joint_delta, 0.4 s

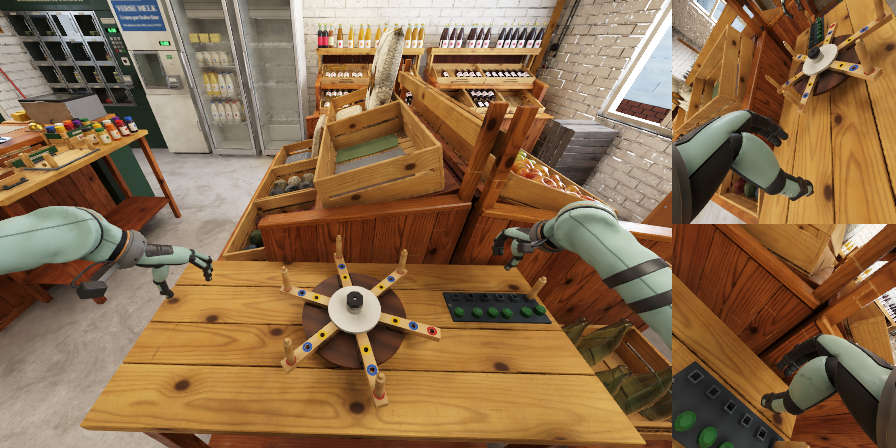R joints 37 61 -14 91 80 -84 44, 567 -401 976, 0 2 -100, 100 0 0, 35, tips 12 16 105, 17 64 106, 3 63 105. L joints 75 96 -78 114 125 -46 -14, 452 304 1012, 0 0 -100, -63 77 0, 58, tips 13 -3 105, 18 -75 105, 3 -75 105. Torso joints 271. Base. Head 1 32. Camera 134 1 1412, 79 1 -61, 1 -100 0

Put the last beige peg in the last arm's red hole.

R448528573370550567296500t500500500i500500500m500501500 L501501501500501498501501t500500500i500500500m500500501 T499 B500500500
